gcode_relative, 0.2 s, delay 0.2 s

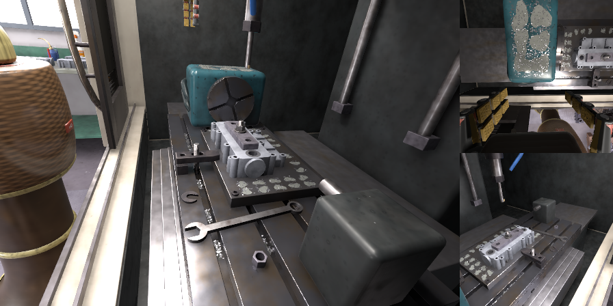R 624 172 387, 0 0 -100, 3 -100 0, 123. Camera 494 -785 359, 29 84 -47, 96 -28 8

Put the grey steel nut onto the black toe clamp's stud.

G91 G1 X-29.8 Y-27.3 Z-22.8 A0.3 B-0.3 C2.6 S66.0
